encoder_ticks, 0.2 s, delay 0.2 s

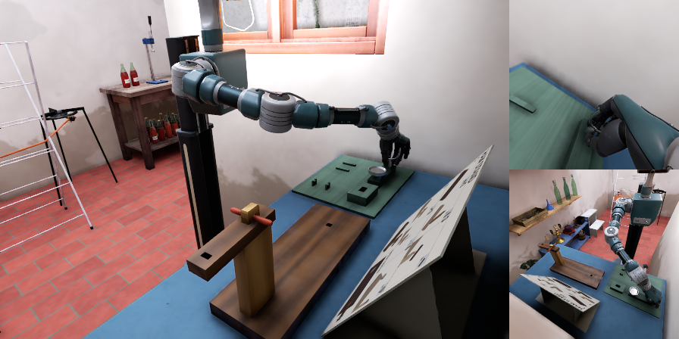R joints 77 5 -87 47 107 -51 -47, 656 137 57, 2 5 -100, 22 97 5, 12, tips 15 31 124, 22 57 126, 4 59 125, -12 52 122, -28 84 109. Torso joints 647. Camera 814 -946 525, -50 76 -42, 85 52 -7
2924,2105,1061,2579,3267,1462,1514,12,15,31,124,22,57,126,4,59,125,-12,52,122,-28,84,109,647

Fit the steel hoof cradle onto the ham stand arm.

2982,2149,1064,2670,3239,1447,1630,0,17,50,117,20,45,121,4,51,122,-12,52,122,-28,83,109,648
